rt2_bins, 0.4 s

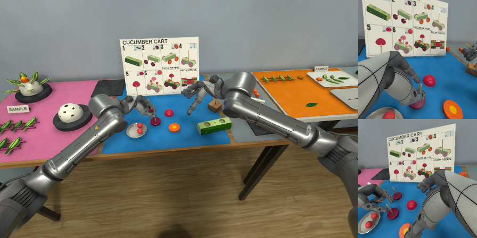R 657 -89 137, 0 71 -71, 100 0 0, 104, tips 9 -10 133, 25 112 135, 6 109 135, -11 107 133. L 685 57 62, 1 -70 -72, -100 0 -1, 10, tips 16 -32 134, 17 -69 136, 7 -47 80, -11 -43 71. Base. Camera 137 -8 555, 71 -7 -70, -9 -100 0

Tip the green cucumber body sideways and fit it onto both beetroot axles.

0 127 125 127 123 122 137 1 128 128 128 128 128 128 128 129 128 128 129 127 128 128 135 128 128 128 204 127 135 128 128 121 128 128 128 128 128 128 128 128 128 128
